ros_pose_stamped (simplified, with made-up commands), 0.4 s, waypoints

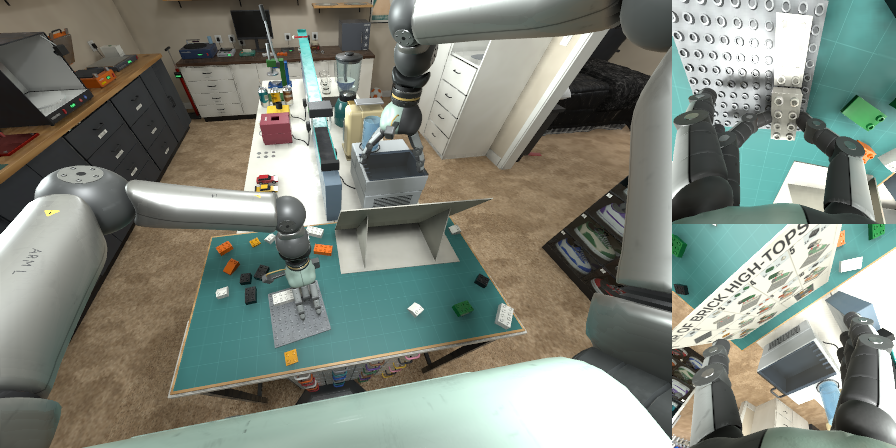R 621 -239 351, 0 -1 -100, 53 85 0, 126, tips 0 -75 145, 23 74 147, 0 74 147, -23 74 147. L 438 38 57, -1 0 -100, 99 16 -1, 24, tips 0 23 144, 23 -81 144, 0 -19 146, -23 -81 144. Base. Camera 133 -13 694, 64 -10 -76, -15 -99 0
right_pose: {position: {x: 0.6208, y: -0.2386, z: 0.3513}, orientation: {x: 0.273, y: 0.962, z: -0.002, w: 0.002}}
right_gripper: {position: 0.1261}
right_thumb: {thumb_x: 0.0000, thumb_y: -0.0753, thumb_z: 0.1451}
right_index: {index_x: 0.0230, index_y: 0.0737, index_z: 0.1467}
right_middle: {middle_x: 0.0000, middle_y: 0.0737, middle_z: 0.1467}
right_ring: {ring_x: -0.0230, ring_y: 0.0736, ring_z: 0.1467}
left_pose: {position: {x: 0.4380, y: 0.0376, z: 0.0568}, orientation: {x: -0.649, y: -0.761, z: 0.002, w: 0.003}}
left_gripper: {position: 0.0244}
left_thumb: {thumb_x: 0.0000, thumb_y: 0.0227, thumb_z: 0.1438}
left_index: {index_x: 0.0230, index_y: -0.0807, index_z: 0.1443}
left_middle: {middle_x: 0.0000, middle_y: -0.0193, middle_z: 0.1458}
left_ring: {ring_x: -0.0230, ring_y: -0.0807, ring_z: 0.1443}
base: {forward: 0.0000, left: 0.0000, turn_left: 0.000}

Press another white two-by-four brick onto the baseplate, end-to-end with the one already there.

right_pose: {position: {x: 0.6213, y: -0.2376, z: 0.3508}, orientation: {x: 0.275, y: 0.962, z: -0.003, w: 0.002}}
right_index: {index_x: 0.0230, index_y: 0.0736, index_z: 0.1468}
right_middle: {middle_x: 0.0000, middle_y: 0.0736, middle_z: 0.1468}
left_pose: {position: {x: 0.4383, y: 0.0396, z: 0.0428}, orientation: {x: -0.652, y: -0.758, z: -0.001, w: -0.001}}
left_gripper: {position: 0.0099}
left_thumb: {thumb_x: 0.0000, thumb_y: -0.0072, thumb_z: 0.1298}
left_index: {index_x: 0.0230, index_y: -0.0805, index_z: 0.1444}
left_middle: {middle_x: 0.0000, middle_y: 0.0234, middle_z: 0.1188}
left_ring: {ring_x: -0.0230, ring_y: -0.0806, ring_z: 0.1444}
base: {forward: 0.0002, left: -0.0001, turn_left: 0.000}
